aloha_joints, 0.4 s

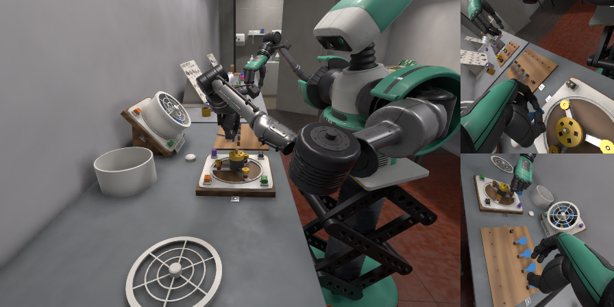R joints 140 116 -85 133 114 -93 -9, 305 -357 1053, 1 1 -100, 83 56 1, 26, tips 15 26 124, 24 67 125, 6 67 125, -10 41 66, -22 39 60. L joints 93 28 -69 94 111 -82 -48, 448 -28 958, 0 -1 -100, 41 91 0, 0, tips 19 -36 106, 19 -54 108, 6 -44 64, -10 -42 57, -22 -41 52. Torso joints 179. Camera 523 656 1237, -9 -90 -43, -99 11 -1
[1.628, 0.482, -1.210, 1.642, 1.938, -1.431, -0.841, 0.00, 0.019, -0.036, 0.106, 0.019, -0.054, 0.108, 0.006, -0.044, 0.064, -0.010, -0.042, 0.057, -0.022, -0.041, 0.052, 2.449, 2.029, -1.482, 2.323, 1.993, -1.622, -0.155, 0.27, 0.015, 0.026, 0.124, 0.024, 0.067, 0.125, 0.006, 0.067, 0.125, -0.010, 0.041, 0.066, -0.022, 0.039, 0.060, 0.179]

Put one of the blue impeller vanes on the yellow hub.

[1.602, 0.557, -1.195, 1.625, 1.975, -1.511, -0.983, 0.00, 0.019, -0.040, 0.104, 0.020, -0.050, 0.106, 0.006, -0.045, 0.065, -0.010, -0.041, 0.058, -0.022, -0.041, 0.052, 2.448, 2.029, -1.483, 2.322, 1.992, -1.622, -0.155, 0.27, 0.015, 0.025, 0.125, 0.024, 0.068, 0.125, 0.006, 0.067, 0.125, -0.010, 0.041, 0.066, -0.021, 0.039, 0.060, 0.180]
